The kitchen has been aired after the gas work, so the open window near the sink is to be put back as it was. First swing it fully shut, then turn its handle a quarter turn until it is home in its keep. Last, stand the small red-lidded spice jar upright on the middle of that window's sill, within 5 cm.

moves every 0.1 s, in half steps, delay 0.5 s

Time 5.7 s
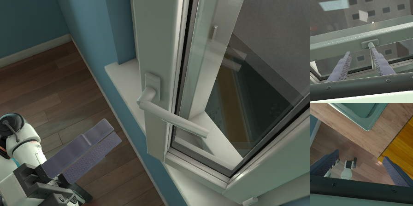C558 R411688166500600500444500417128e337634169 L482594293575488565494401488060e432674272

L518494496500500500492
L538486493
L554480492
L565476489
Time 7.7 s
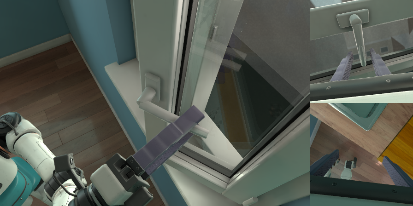C558 R411688166500600500444500417128e337634169 L517583294575484564491402485049e441657283

hold
L510506515499510502500
L518506530499520502500
L528506545499530502500
L536506551497534501500
L541506551497534501500e521528525
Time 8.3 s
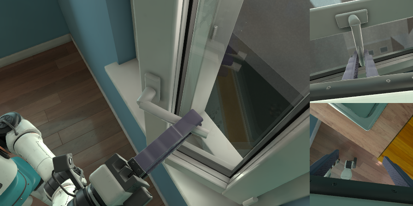C558 R411688166500600500444500417128e337634169 L517582294575483563491402485016e441657283

L545506547498532499500e523520530
L543506539498528499500e521508529
L539506530498522499500
L531506519498514499500
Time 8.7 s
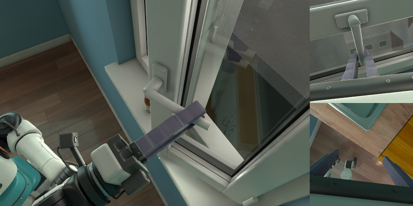C558 R411688166500600500444500417128e337634169 L520582299583483553490402485016e443663285

L523504512498510499500
L518504505
L514504503497502501500
L512504499
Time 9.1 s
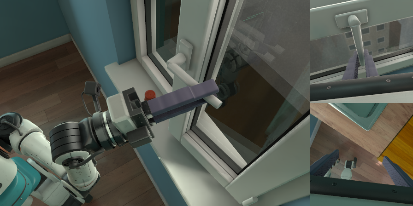C558 R411688167500600500444500417128e337634169 L527582309594484529486402489016e448667291

L512504499500502500500
L513504500500502500500
L513504500500504500500
L513504500
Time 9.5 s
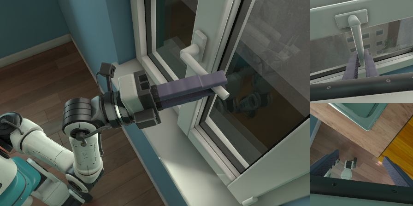C558 R411688167500600500444500417128e337634169 L531582313597483519485402490016e449667294

L512504499500502500500
L512504499500502500500
L513504500
L513504500500504500500
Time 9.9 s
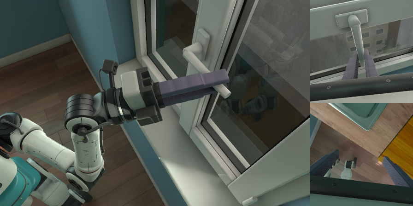C558 R411688167500600500444500417128e337633169 L532582314597484517485402491016e450666294

hold
hold
L519516503508502506500
L522528505520502513500
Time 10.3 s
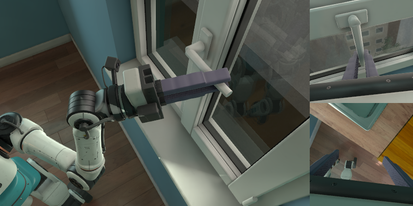C558 R411688166500600500444500417128e337634169 L533582314597484515485402491016e450666295

L524544510535502523500
L524562515548500532500
L521576520556498539500e505494512
L517578527557496542500e499488502
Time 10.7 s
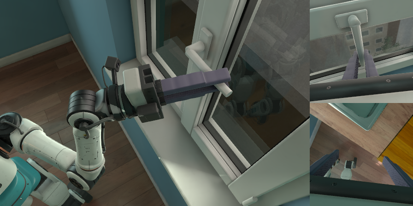C558 R411688166500600500444500417128e337633169 L533582314597483515485402491016e450666295

L514578533557496542500e499486502
L511576540557494542500
L507572547557494542500
L502568551555492541500e504486514
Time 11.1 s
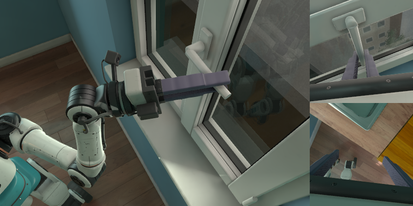C558 R410688166501600500444500417128e337633169 L533585314599488510491404475018e452666298

L498564555556492539500e500484504
L491560559556492539500e497482501
L485552562555490538500e495480497
L481546562555490538500e498484504
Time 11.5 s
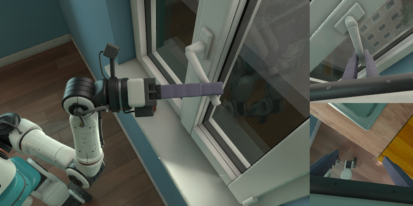C558 R410688166501600500444501417128e337634169 L531594316599505509509419442018e451664297

L476538562552492534500e503488511
L475532559547492532500e500490504
L478524554541492526500e502492508
L481520549535492523500e505498512
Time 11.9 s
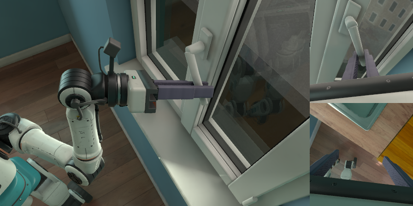C558 R410689166500600500444501417128e337634169 L528602322597521514523448418018e451660298

L482516547532492521500
L482514547530492520500e502498508
L483512545529492518500e498498499
L484510543526492516500
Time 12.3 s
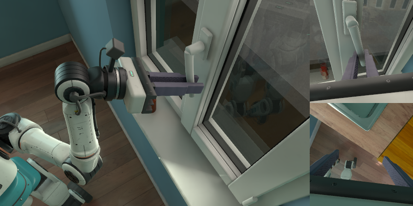C558 R411689166500600500444500417128e337634169 L524606329592533523530481407017e449656297

L487510538520492513500
hold
hold
L492504519507496504500
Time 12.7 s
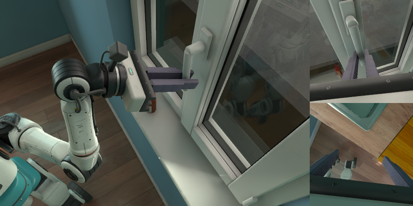C558 R411689166500600500444500417128e337634169 L522607333588538530532501405017e449654298

L498500504502500501526
L498500499502500501500
hold
hold
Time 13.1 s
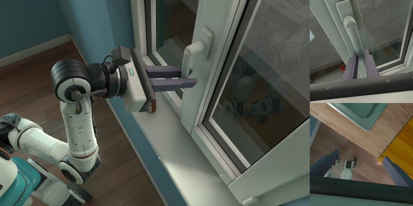C558 R411689166500600500444500417128e337634169 L521607334586539533532509406018e449653298

L499500497
L487500495
L473504488500500500531
L450516483499500502500e483510464
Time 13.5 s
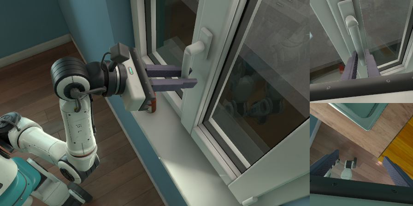C558 R411688167500600500444500417128e337634169 L521607334587539532532506405032e448653297

L434532488497500505500e470512446
L433558507493502510500e464514440
L438578531491502513500e462514444
L444592545492502516500e471514460
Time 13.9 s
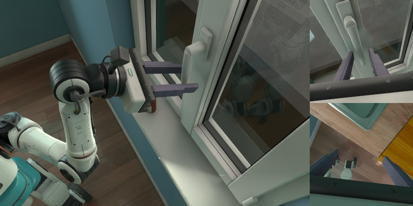C558 R411688167500600500444500417128e337634169 L520607333586539533532509406044e448653296

L450596548492500516500e486518479
L451594549492500516500e487512482
L452594547492500514500e491514486
L452594547493500512500
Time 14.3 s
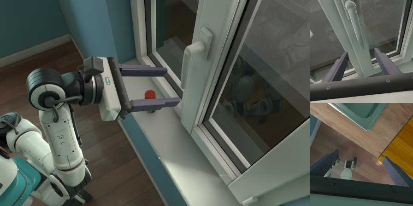C558 R411688166500600500444500417128e337634169 L507613331585542531531508405075e443656286

L453596545493500512500
L455594546492500511500e499506497
L457590543493502510500e496496495
L462574534495502509500
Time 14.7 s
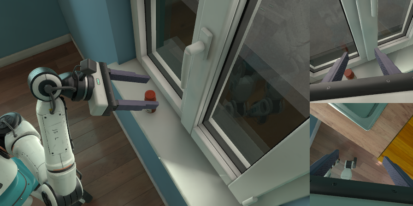C558 R411688166500600500444500417128e337634169 L496633341581552527529505404075e438659280

L472558528498500508500
L483540518497498505500e504502505
L491522509e496496498
L495508504499500502500e496492495
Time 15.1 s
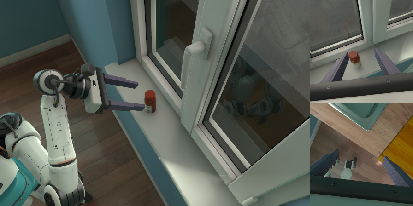C558 R411688166500600500444500417128e337634169 L486654351577560523528502404075e438663279

Le500496500
L500500500
hold
L503502499
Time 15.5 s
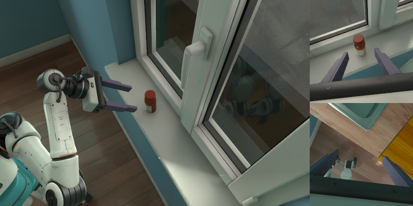C558 R411688167500600500444500417128e337634169 L480667357574564520526500404075e439663280

L514510503
L528522508
L539530512
L543534514
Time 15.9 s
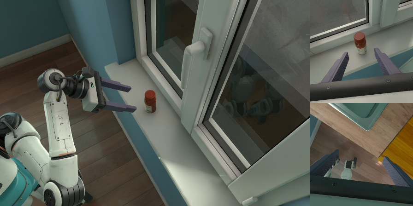C558 R411688166500600500444500417128e337634169 L479668358574564520526500404075e439662280

L542532511
L537528511
L531524510
L526522507
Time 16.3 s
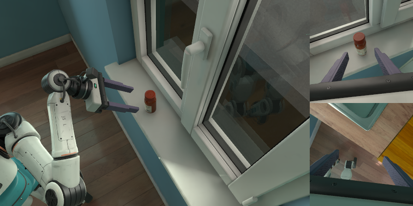C558 R411688166500600500444500417128e337634169 L482671359574564520526500404075e439664280

L524520506
L524520506
L520518506
L515514506
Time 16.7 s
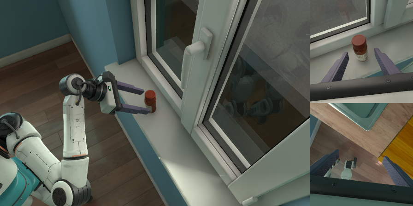C558 R411688166500600500444500417128e337634169 L491678361574565520526500404075e441670281

L510508503
hold
hold
L500500500500500500462
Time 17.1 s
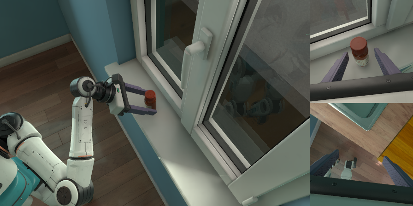C558 R411688166500600500444500417128e337634169 L497682363574564520526500404075e442673282

hold
hold
hold
hold
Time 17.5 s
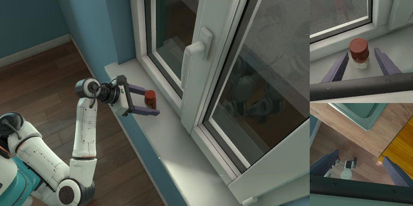C558 R411688166500600500444500417128e337634169 L499684363574564520526500404075e442674283

hold
hold
hold
L502488496
L506474489
